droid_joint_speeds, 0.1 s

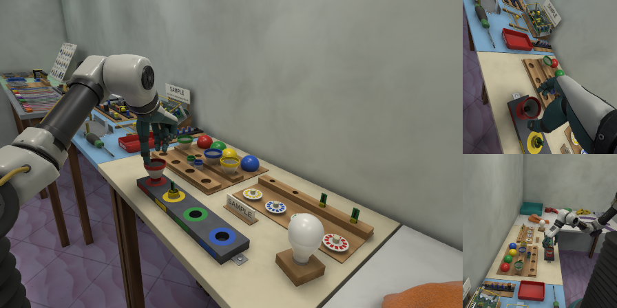R joints 1 26 125 31 -84 -2, 421 -279 101, 0 -1 -100, 95 32 -1, 66, tips 15 6 124, 24 87 126, 6 88 126, -10 42 62, -22 39 56. Torso joints 374. Base. Camera -51 -738 372, 82 42 -39, 48 -88 4

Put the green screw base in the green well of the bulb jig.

[0.00, 0.00, 0.00, 0.00, 0.00, 0.00, 0.31, 0.000, 0.000, 0.000, 0.000, 0.000, 0.000, 0.000, 0.000, 0.000, 0.000, 0.000, 0.000, 0.000, 0.000, 0.000, 0.000, 0.000, 0.000, 0.00]
